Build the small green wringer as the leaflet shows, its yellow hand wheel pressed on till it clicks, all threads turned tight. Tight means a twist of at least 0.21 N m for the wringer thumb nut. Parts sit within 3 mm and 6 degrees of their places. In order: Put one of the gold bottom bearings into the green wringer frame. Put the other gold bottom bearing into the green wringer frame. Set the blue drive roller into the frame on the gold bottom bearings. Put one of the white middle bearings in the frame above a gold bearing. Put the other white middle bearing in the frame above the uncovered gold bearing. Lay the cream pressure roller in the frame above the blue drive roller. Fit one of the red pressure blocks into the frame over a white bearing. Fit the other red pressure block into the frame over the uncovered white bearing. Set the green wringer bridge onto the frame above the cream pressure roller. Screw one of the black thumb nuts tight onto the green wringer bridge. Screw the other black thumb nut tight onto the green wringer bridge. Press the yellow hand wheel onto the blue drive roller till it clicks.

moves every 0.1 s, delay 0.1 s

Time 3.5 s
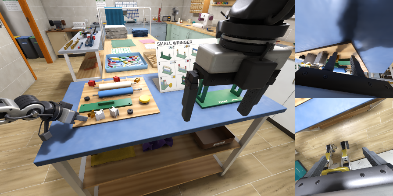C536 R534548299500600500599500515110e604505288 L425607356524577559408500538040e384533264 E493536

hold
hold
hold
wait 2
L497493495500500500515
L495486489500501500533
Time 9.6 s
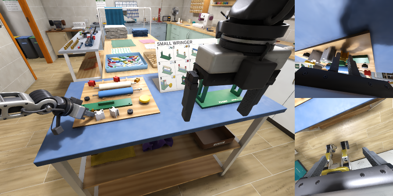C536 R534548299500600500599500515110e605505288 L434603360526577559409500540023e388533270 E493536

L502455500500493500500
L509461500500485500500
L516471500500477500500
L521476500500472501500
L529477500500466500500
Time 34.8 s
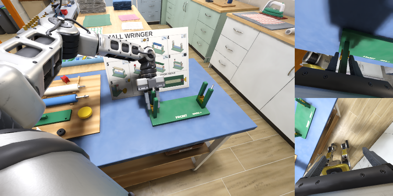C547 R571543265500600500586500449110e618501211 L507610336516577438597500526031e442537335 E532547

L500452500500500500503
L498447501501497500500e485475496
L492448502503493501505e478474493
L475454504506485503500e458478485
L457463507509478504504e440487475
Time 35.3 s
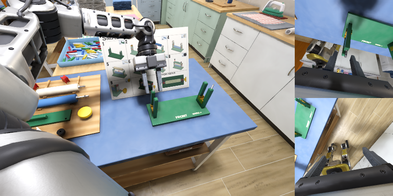C547 R571543265500600500586500449110e618501211 L505584337519579441595500530039e435526333 E532547

L443476509510475505500e433497466
L437488510509475505504e436509460
L434498510508476506500e444517457
L433504510507477507503
L432508509506478508500
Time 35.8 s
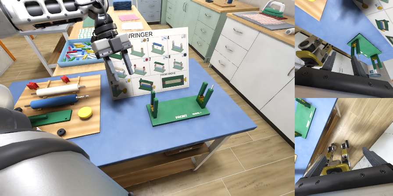C547 R571544265500600500586500449110e618501211 L476573341531589467573500568047e403526314 E532547

L432510509505478509503
L432513510505478509500
L431515510505478510503
L431517509504478510500e486521465
L431518508503478510500e490518469
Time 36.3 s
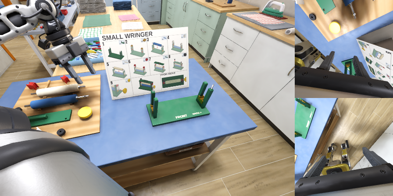C547 R571543265500600500586500449110e618501211 L440579345527596489540500592056e388539291 E532547

L432520508502478510500e493514474
L432522508501477511500e495507480
L433525507500476512500e496503484
L438526506500477512503e498501491
L453524505499480511500
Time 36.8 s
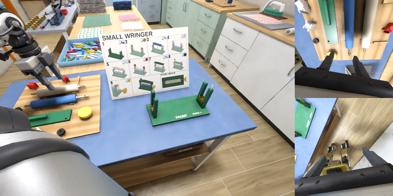C547 R571543265500600500586500449110e618501211 L405589348512599500498500600056e384546278 E532547

L470520503499484509500
L485512502499490505500
L495505501500496502500
L499501500
hold
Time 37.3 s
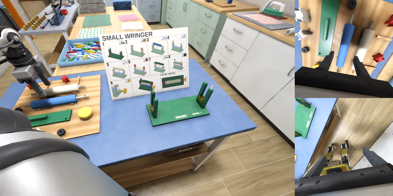C547 R571544265500600500586500449110e618501211 L391598349500600500474500597059e384546277 E532547

hold
hold
L500511500
L499522501
L499530501e501503502
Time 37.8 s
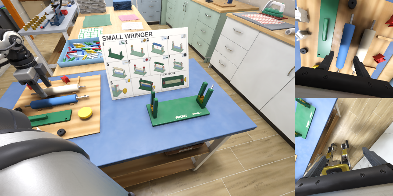C547 R571544265500600500586500449110e618501211 L391601349500600500474500597059e384546277 E532547

L499531500e501504502
L499530500e501503502
L500526500e501501503
L500520500e501501504
L500515500
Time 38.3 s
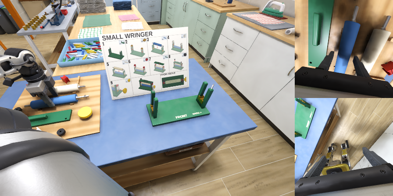C547 R571543265500600500586500449110e618501211 L390616349500600500474500597059e384546279 E532547

L500508500
hold
hold
L500500500500501500467
hold
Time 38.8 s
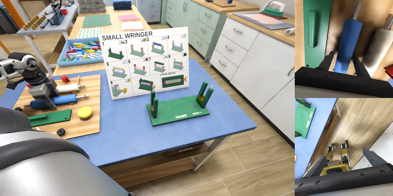C547 R571543265500600500586500449110e618501211 L390619349500600500474500597054e384546279 E532547

L500500500500500500500
hold
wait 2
L501488500
L505475500
L522466499e499499497
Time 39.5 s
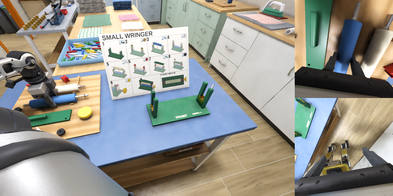C547 R571543265500600500586500449110e618501211 L391616349500600500474500597039e385546279 E532547

L541464498e501500503
L553466498e502497509
L558470498e503493515
L560473496e505492520
L561475497e507490525
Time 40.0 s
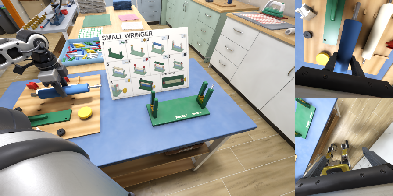C547 R571543265500600500586500449110e618501211 L414600348499600500474500597039e385544281 E532547

L561477497
L561478496
L562478496
L562479497500500499500
L562481497
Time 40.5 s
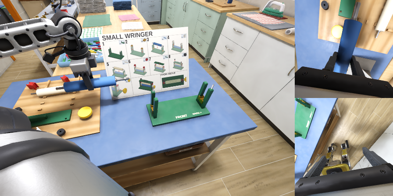C547 R571543265500600500586500449110e618501211 L447588347499600500474500597039e391536298 E532547

L562482497
L563482497e540470538
L563483497e545470535
L563484497e549473531
L563486497e553477527
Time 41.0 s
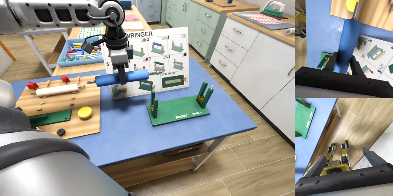C547 R571543265500600500586500449110e618501211 L480580346499600500474500597039e410521319 E532547

L563487497e556481523
L564489497e558484518
L564493497e560486513
L564496497
L562503497
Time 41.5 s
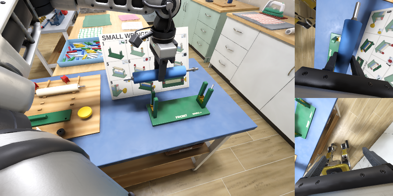C547 R571543265500600500586500449110e618501211 L513575345499600500474500597039e440512331 E532547

L556511497
L538518499
L520519501
L506513502
hold
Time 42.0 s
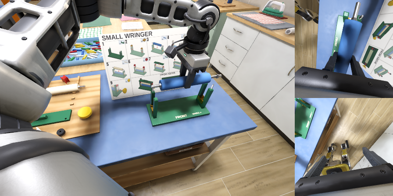C547 R571543265500600500586500449110e618501211 L535583344500600500474500597039e464514333 E532547

hold
hold
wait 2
L499508500
L499518500
L499525500
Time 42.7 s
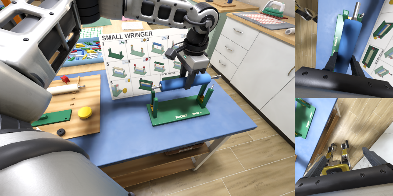C547 R571543265500600500586500449110e618501211 L534584344500600500474500597039e464516334 E532547

L500526500
L500526499
L500526499
L500525500
L500525500
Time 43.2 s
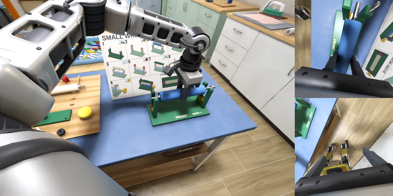C547 R571543265500600500586500449110e618501211 L534599344500600500474500597039e466523335 E532547

L500521500
L500516500e503507500
L500511500e503504500
L500509499e502504500
L500505500e501503500
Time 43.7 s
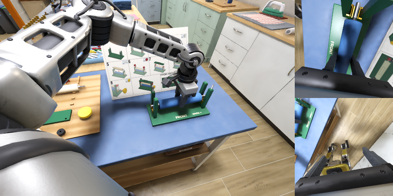C547 R571544265500600500586500449110e618501211 L534610344500600500474500597039e468528335 E532547

L500501500
L500499500500500499500
hold
hold
L500500500500500499510
L500500500500500500509
